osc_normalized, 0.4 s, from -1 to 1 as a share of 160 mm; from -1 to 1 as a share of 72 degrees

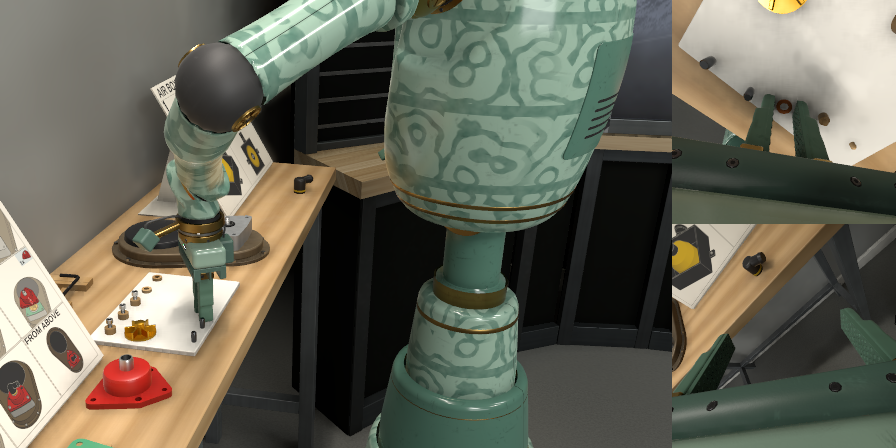R 324 -306 954, 73 29 -62, 4 -92 -39, 110. L 275 371 880, 0 -1 -100, 82 -57 0, 21. Base. Camera -426 1113 1422, 50 -79 -37, -84 -55 4

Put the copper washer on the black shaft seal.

[0.000, 0.000, 0.000, 0.000, 0.000, 0.000, -1.00, 0.001, 0.001, -0.014, 0.000, 0.000, 0.000, 0.63, 0.000, 0.000, 0.000]
